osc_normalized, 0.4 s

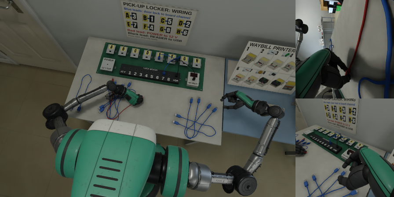R 420 -435 221, -19 60 -78, 93 35 4, 11, tips 15 28 124, 15 66 125, 7 43 74, -10 40 66, -21 40 59. L 438 18 13, 45 -55 -70, 77 64 0, 0, tips 15 -36 124, 16 -58 126, 7 -43 69, -10 -40 61, -21 -39 55. Base. Camera 98 -89 1061, 31 6 -95, 17 -98 0

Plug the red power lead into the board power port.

[0.000, 0.000, 0.000, 0.000, 0.000, 0.000, 0.76, 0.000, 0.000, 0.000, 0.000, 0.000, 0.000, 0.000, 0.000, 0.000, 0.000, 0.000, 0.000, 0.000, 0.000, 0.000, 0.002, -0.002, 0.098, 0.000, 0.000, 0.000, 1.00, 0.000, 0.000, 0.000, 0.000, 0.000, 0.000, 0.000, -0.001, -0.019, 0.001, -0.002, -0.018, -0.005, -0.004, -0.013, 0.000, 0.000, 0.000]
